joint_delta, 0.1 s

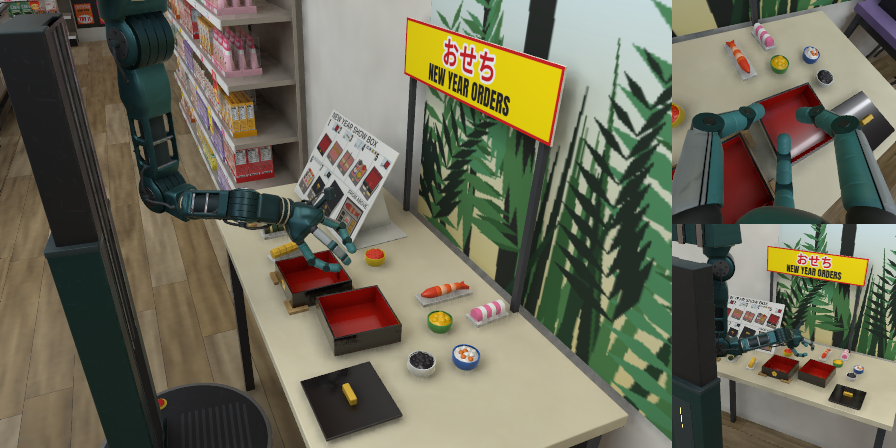R joints 49 -8 113 59 -66 67, 441 -237 154, 63 -42 -65, -69 -68 -23, 40, tips 0 -35 153, 21 12 153, -21 12 153. Torso joints 813. Base. Camera 181 -1207 810, 21 84 -49, 97 -25 -2

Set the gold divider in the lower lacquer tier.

R506495506505496496487t500513500i495497500m504498500 B460499547
